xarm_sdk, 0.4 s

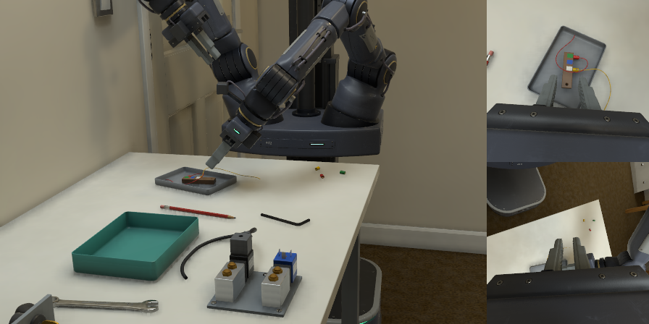R 427 -162 1049, -15 59 -80, 29 80 53, 16. L 599 -115 840, -1 -64 -76, -100 1 0, 34. Camera 1965 296 1249, -93 -24 -28, -24 97 -3
right.set_servo_cartesian([427.3, -162.3, 1049.3, 146.2, -16.8, 171.2])
right.set_gripper_position(121)
left.set_servo_cartesian([598.7, -115.0, 839.8, -179.9, -40.1, -90.7])
left.set_gripper_position(261)

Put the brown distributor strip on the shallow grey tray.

right.set_servo_cartesian([427.4, -162.2, 1049.3, 146.2, -16.8, 171.4])
left.set_servo_cartesian([598.3, -82.0, 905.3, -180.0, -40.1, -90.8])
